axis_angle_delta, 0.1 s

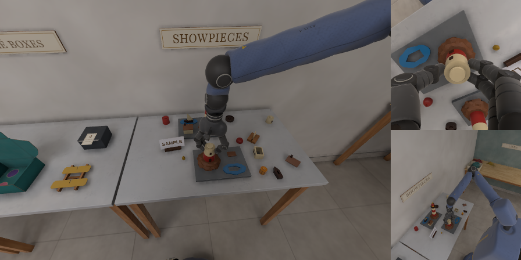R 581 -44 118, 0 1 -100, 38 92 1, 41, tips 0 -31 176, 15 32 178, -15 31 177. Base. Camera 139 0 652, 72 4 -69, 5 -100 0

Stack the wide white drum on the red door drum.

position: -0.1 0.0 -0.1; gripper: 2.7; thumb: 0.0 -0.1 0.0; index: 0.0 -0.1 0.0; middle: 0.0 -0.1 0.0
